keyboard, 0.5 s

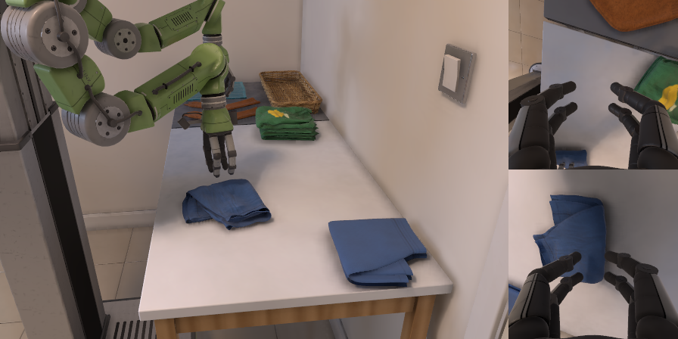R -89 476 952, 7 98 -19, -34 20 92, 33, tips 18 -25 147, 18 25 147, -18 25 147, -18 -24 147. L -131 401 1346, 0 100 0, 94 0 34, 50, tips 19 33 147, 18 -33 147, -18 -33 147, -18 33 147. Base. Camera 1336, -1 45 89, 100 1 0

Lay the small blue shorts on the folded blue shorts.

R> a1 f31 s1 k1
